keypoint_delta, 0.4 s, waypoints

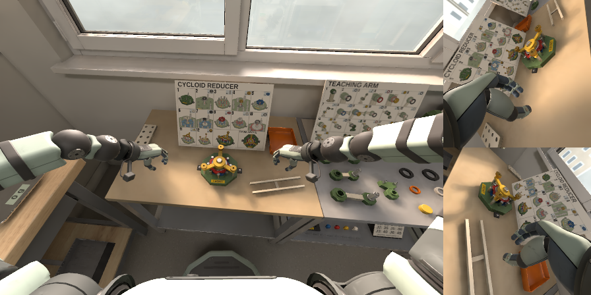R 225 524 329, 0 100 1, -71 -1 71, 29, tips 12 19 105, 20 61 105, 5 60 105, -8 34 55. L -232 524 332, 0 100 0, -71 0 -71, 29, tips 13 -19 104, 20 -60 105, 5 -60 106, -8 -34 55. Base. Head 0 52. Camera 645, 0 79 62, 100 0 0

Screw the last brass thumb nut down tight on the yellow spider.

done
